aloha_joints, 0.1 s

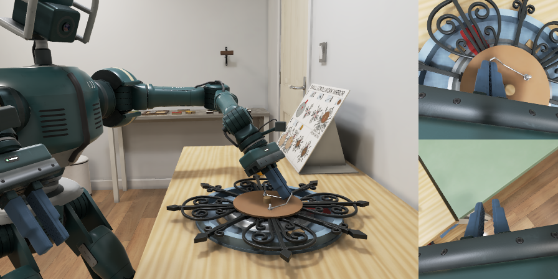R joints 111 82 -104 126 -110 64 45, 472 -330 946, 64 5 -77, 8 -100 0, 15. L joints 87 46 -95 100 -126 57 55, 602 185 853, 63 -10 -77, -19 -98 -2, 1. Torso joints 288. Base. Camera 852 -571 1148, -50 84 -20, 86 51 -3
[1.523, 0.796, -1.666, 1.740, -2.197, 0.998, 0.956, 0.01, 1.936, 1.432, -1.808, 2.199, -1.926, 1.112, 0.781, 0.13, 0.288, 0.000, 0.000, 0.000]

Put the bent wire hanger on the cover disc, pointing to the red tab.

[1.521, 0.796, -1.666, 1.743, -2.201, 0.998, 0.960, 0.12, 1.936, 1.432, -1.808, 2.199, -1.926, 1.112, 0.781, 0.13, 0.288, 0.000, 0.000, 0.000]
